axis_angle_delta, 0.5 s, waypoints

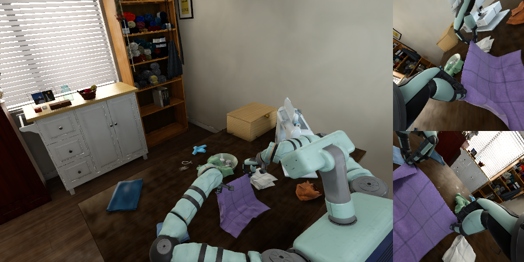R 558 -62 155, 8 1 -100, 98 20 8, 0, tips 14 34 104, 18 45 104, 4 42 103. L 558 116 157, 3 -4 -100, -70 71 -5, 0, tips 11 -37 104, 19 -40 105, 3 -41 107. Base. Camera -24 540 845, 76 -44 -47, -54 -84 -8

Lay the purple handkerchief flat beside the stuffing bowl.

right position: 8.8 0.0 -9.0; rotation: -0.20 0.98 0.03 5.4; gripper: 0.0; thumb: 0.0 0.3 -0.1; index: 0.0 -0.4 -0.1; middle: 0.0 0.0 0.0
left position: 8.8 0.1 -9.1; rotation: 0.76 0.65 0.06 4.2; thumb: 0.3 -1.1 -0.5; index: -0.2 0.8 -0.4; middle: 0.1 0.6 -0.4
base: 0.0 0.0 0.0
